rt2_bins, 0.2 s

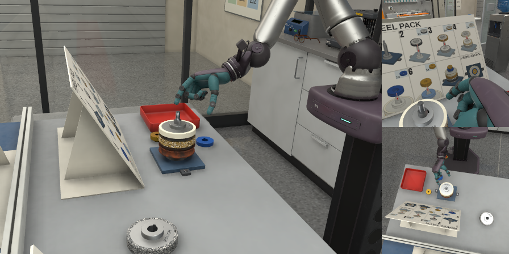R 516 -114 148, 53 41 -75, 71 -69 13, 56, tips 15 -2 124, 15 96 125, 6 44 74, -10 41 66, -22 39 59. Base. Camera 935 792 504, -38 -84 -39, -92 40 5

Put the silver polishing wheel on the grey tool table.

0 141 137 114 127 128 129 105 128 128 128 128 128 128 128 128 128 128 127 128 128 128 128 128 128 128
